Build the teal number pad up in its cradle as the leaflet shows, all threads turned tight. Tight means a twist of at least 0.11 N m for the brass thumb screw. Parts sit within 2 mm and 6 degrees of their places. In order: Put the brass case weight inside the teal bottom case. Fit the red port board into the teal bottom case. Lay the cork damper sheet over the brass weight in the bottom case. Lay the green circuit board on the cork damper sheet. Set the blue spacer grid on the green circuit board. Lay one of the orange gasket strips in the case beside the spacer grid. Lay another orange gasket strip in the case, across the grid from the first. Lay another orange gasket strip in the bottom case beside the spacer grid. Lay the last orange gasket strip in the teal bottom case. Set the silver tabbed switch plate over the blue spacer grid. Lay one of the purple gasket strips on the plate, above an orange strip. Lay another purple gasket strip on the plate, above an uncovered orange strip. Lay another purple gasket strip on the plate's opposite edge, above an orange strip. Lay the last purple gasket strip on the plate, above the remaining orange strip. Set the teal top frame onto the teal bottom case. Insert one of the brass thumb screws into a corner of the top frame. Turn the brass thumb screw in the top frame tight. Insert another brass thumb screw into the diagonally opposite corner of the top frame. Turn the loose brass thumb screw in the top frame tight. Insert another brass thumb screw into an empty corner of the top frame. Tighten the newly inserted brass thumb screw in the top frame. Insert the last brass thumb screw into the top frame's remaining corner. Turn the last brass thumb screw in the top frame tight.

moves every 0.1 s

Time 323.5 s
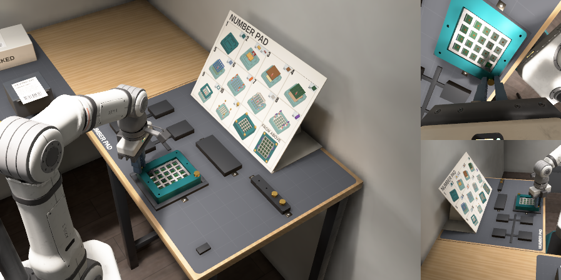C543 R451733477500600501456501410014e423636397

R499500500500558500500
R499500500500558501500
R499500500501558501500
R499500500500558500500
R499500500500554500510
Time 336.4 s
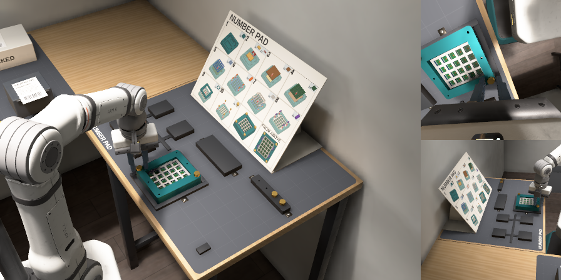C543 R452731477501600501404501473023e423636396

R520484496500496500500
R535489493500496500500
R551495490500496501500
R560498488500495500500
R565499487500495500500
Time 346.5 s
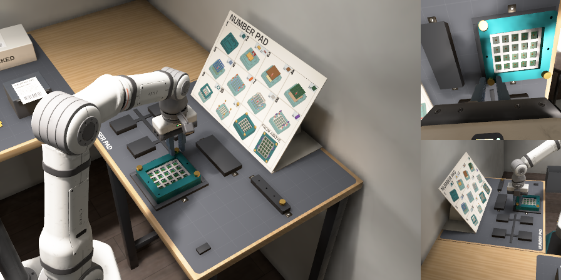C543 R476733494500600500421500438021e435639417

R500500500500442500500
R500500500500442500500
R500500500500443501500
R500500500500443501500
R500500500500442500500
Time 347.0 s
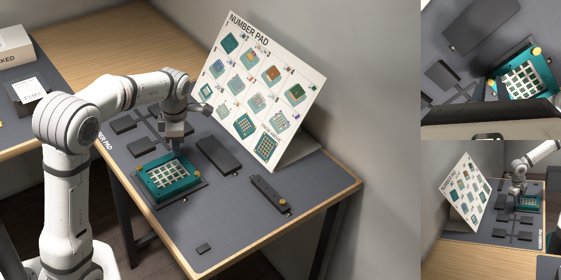C543 R476733494500600500514500401021e435639417

R500499500500442500500
R500499500500442500500
R500500500500443500500
R499500499500443500500
R500500500500442500500
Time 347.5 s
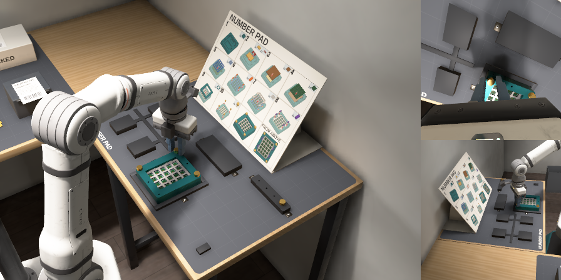C543 R475733493500600500593500462021e434639417

R500500500500442500500
R500500500500442500500
R500500500500442501500
R500500500500443501500
R500500500500443500500
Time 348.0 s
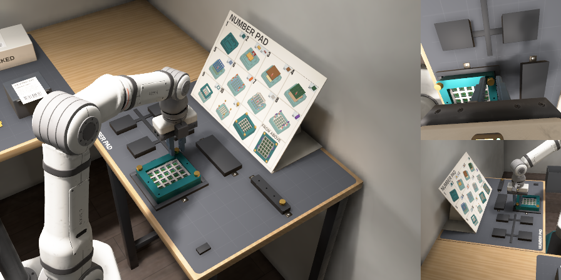C543 R476733494499600500579500561021e435639418

R500499499500442500500
R500499500500442500500
R500500500500442500500
R500500500501442500500
R500500500500443500500
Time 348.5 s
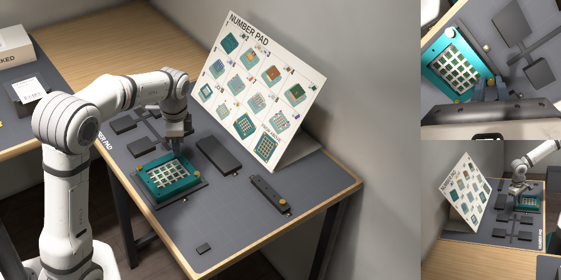C543 R475733493500600500486500599021e435639417

R500500500500443500500
R500500500500446501500
R500500500500465501500
R500500500
hold
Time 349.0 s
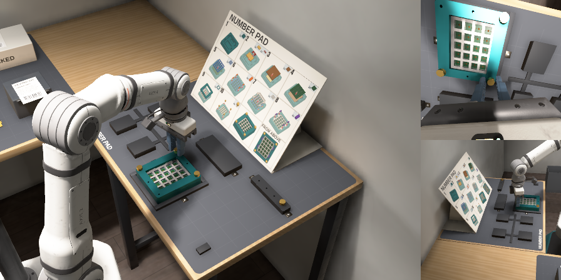C543 R475733494500600500424500565021e435639418

R500499500500500500486
R500500500
hold
hold
hold
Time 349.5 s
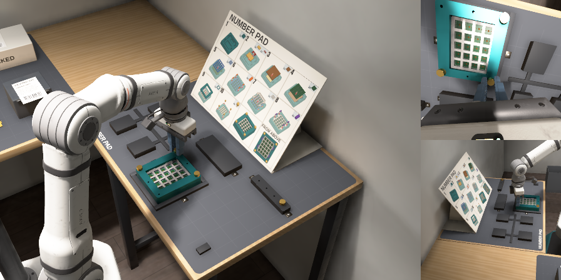C543 R475733493500600500424500565014e435639418

hold
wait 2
R500500500500523500500
R500500500500547499500
R500500500500557499500
R500500500500557499500
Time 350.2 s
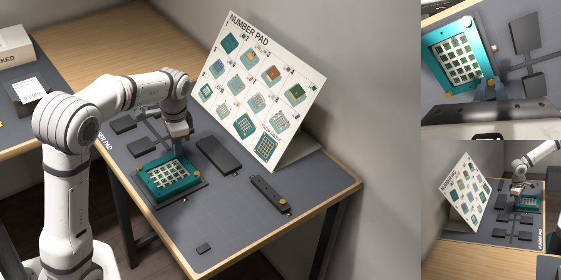C543 R475733493500600500477500597014e435639417

R500500500500558500500
R500500500500558500500
R500500500500558500500
R500500500500558500500
R500500500500558500500
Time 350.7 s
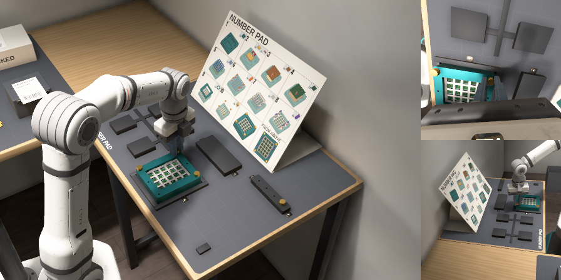C543 R475733493500600500566500576014e435639417

R500500500499557500500
R500500500499557500500
R500500500500558500500
R500500500500558499500
R500500500500558500500
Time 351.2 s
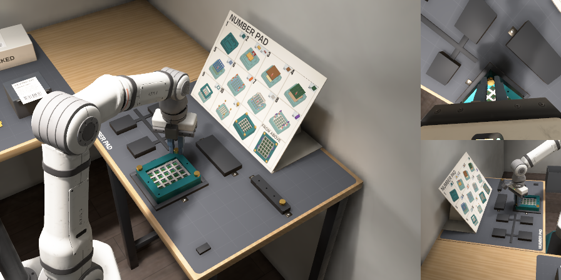C543 R475733493500600500596500471014e435639417

R500500500500558500500
R500500500500557500500
R500500500500557500500
R500500500499558500500
R500500500499558500500
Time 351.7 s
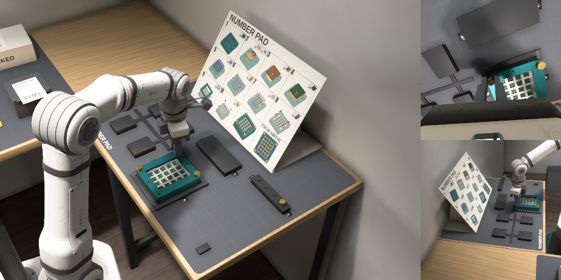C543 R475733493500600500523500403014e435639417

R500500500500558500500
R500500500500558499500
R500500500500558499500
R500500500500557500500
R500500500500557500500
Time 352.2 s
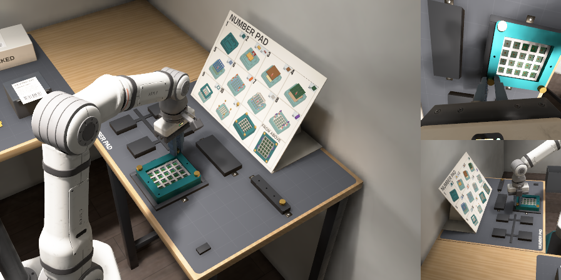C543 R475733493500600500427500431014e435639417

R500500500500558500500
R500500500500558500500
R500500500500558500500
R500500500499554500510
R500500500499534500507
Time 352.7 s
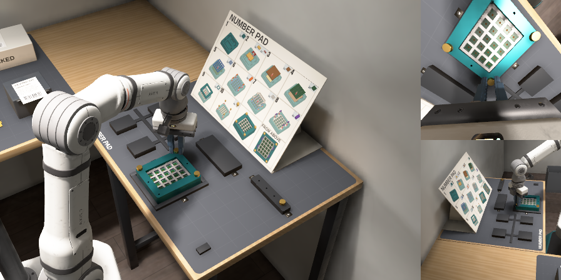C543 R475733493500600500403500524014e435639418

R500500500500513500500
hold
R500499500500496500500
R500499500500476500500
R500500500500456500500
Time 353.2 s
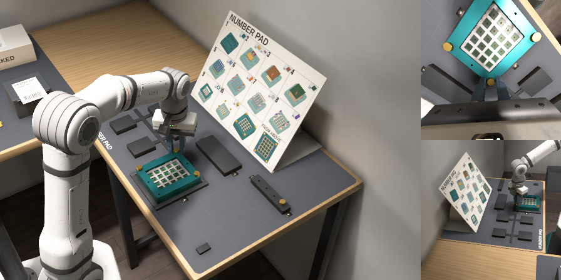C543 R475733494500600500400500506021e435639418

R500500500500445500500
R500500500500443500500
R500500500500442500500
R500500500500442500500
R500500500500442501500
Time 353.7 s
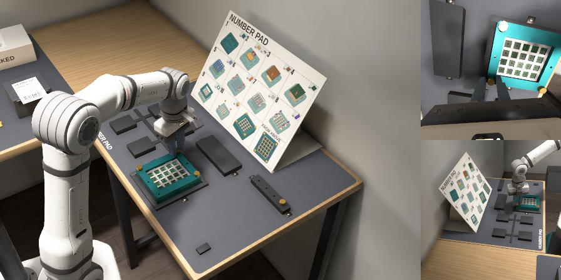C543 R475733494500600500444500417021e435639418

R500500499500442501500
R500500499500443500500
R500499500500443500500
R500499500500442501500
R500500500500442501500
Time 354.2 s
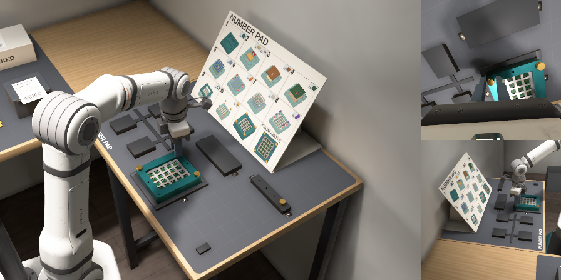C543 R476733493500600500544500410021e435639418

R500500500500443500500
R500500500500443500500
R500500500500442500500
R500500500500442500500
R499500500500442501500
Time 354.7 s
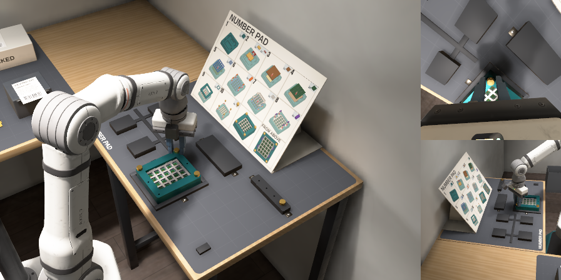C543 R475733493500600500600500493021e435639417

R500500500500443501500
R500500500500443500500
R500500500501442500500
R500499500500442500500
R500499500500443500500
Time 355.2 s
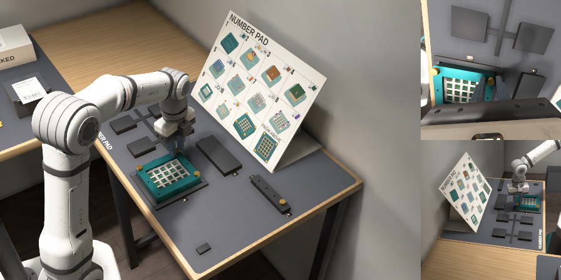C543 R476733493500600500556500583021e435639417

R500500500500443500500
R500500500500442501500
R500500500500442501500
R500500500500442500500
R500500500501442500500
